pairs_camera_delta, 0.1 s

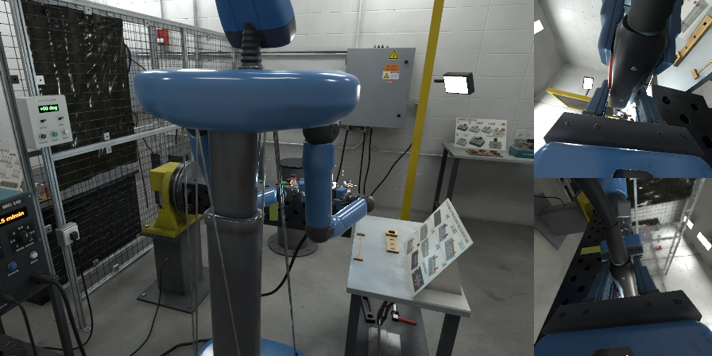R 252 76 1502, -74 -15 65, -6 -95 -29, 39. L 278 55 1569, 99 -10 8, 7 95 29, 46. Base. Camera 791, 1 -95 -31

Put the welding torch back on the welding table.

R: position x=+0 y=-2 z=-1 rotation rx=+0.6 ry=-0.3 rz=+0.3 grip=-10 | L: position x=+1 y=+1 z=-1 rotation rx=+0.3 ry=+0.0 rz=-0.1 grip=-9 | base forward=+0 left=+0 turn_left=+0.0
